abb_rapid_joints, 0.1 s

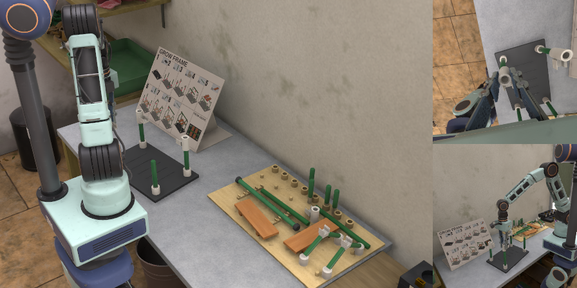R joints -69 22 -4 106 2 51 -35, 229 421 1048, 1 0 -100, 99 15 1, 25. Torso joints 425. Base. Camera -367 -1116 2012, 47 68 -56, 82 -57 -1
MoveAbsJ [-68.5,22.5,-4.5,106.1,1.8,51.3,-35.2], vmax, fine, tool0;
g_MoveTo 24.8;
Set_torso [424.6];
Set_base [0.0,0.0,0.0];

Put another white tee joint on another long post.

MoveAbsJ [-68.7,22.9,-4.4,106.5,1.8,50.6,-34.9], vmax, fine, tool0;
g_MoveTo 0.0;
Set_base [0.0,-0.1,0.0];
